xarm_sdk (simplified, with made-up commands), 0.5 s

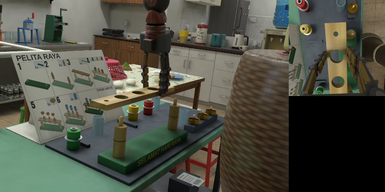R 529 -99 194, 2 -14 -99, -99 -10 0, 57. Camera -76 680 410, 62 -75 -25, -75 -65 9
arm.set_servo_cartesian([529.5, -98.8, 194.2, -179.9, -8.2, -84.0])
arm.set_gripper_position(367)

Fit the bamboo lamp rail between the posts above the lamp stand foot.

arm.set_servo_cartesian([488.8, -102.9, 190.1, -180.2, -7.8, -83.5])
arm.set_gripper_position(307)
